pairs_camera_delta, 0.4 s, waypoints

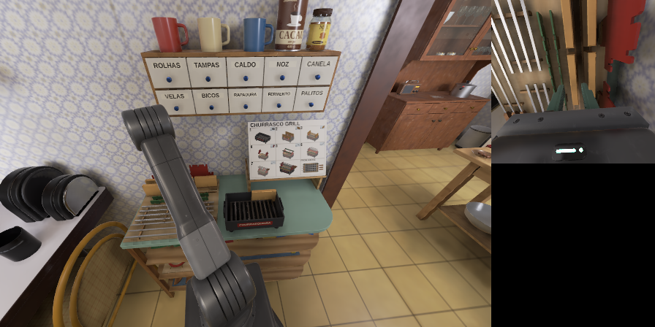R -371 81 914, 0 79 61, -8 -61 79, 32. Base. Camera 749, 0 -79 -61

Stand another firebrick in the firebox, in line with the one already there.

position x=+1 y=+29 z=+24 rotation rx=+0.4 ry=+0.0 rz=+0.0 | base forward=+0 left=+0 turn_left=+0.0
